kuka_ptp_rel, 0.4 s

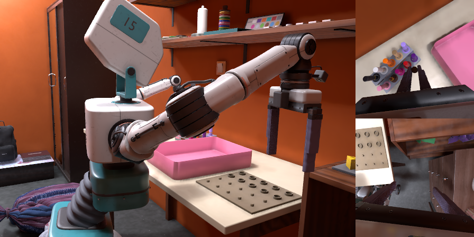R joints 155 64 -129 82 -68 115 -167, 389 -470 246, 0 0 -100, 0 -100 0, 128. L joints 103 76 -82 75 94 -87 -13, 525 542 136, 41 -9 -91, -21 -98 1, 20. Torso joints 217. Base. Camera -87 -1075 463, 30 94 -17, 95 -30 2

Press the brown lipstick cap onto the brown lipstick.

L: PTP_REL {A1 -1.85, A2 -3.89, A3 1.80, A4 -21.08, A5 -1.56, A6 0.41, A7 -12.67}
L: GRIP(0.0)
